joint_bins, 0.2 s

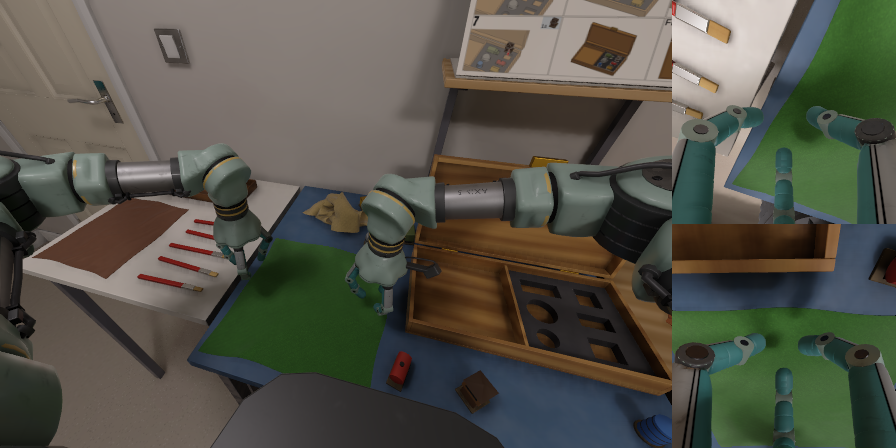R joints 100 9 -106 99 -108 86 94, 448 33 50, 0 3 -100, -86 52 1, 35, tips 0 -28 145, 21 12 144, -21 12 144. L joints 101 58 -106 111 -119 100 -12, 455 327 59, 0 3 -100, 84 -55 -1, 47, tips 0 33 147, 27 -15 146, -27 -16 146. Torso joints 261. Base. Head 15 40. Camera 108 24 526, 74 20 -65, 26 -97 0

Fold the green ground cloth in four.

128 128 128 128 128 128 128 90 128 128 128 128 128 128 128 128 128 127 130 128 127 128 126 128 90 128 128 128 128 128 128 128 128 128 128 128 128 128 128 128
